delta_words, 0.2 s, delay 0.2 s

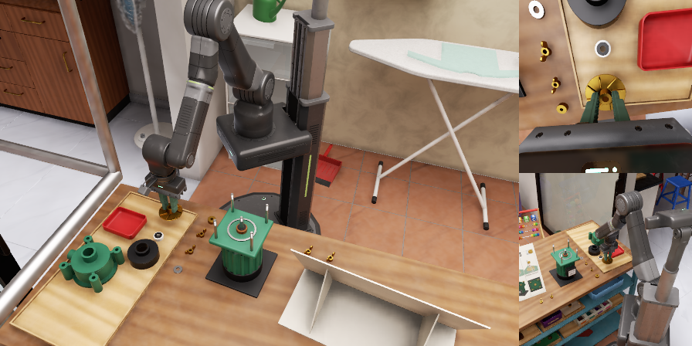R -259 964 898, 0 100 0, -92 0 39, 21. Base. Camera 1037, 1 67 74, 100 -2 0

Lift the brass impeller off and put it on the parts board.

R right 1 down 41 away 1 tipaway 0 close 21 B500500500
